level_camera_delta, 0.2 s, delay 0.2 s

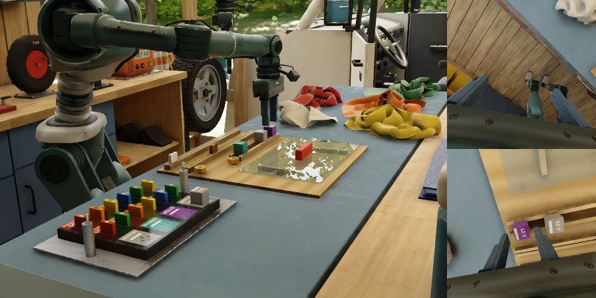R 121 367 1518, 1 100 1, -48 1 -88, 44. L 4 202 1916, 0 100 0, -3 0 -100, 110. Base. Camera 435, -1 29 96, 100 3 0

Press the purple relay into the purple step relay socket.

R500526500499500502500 B500500500
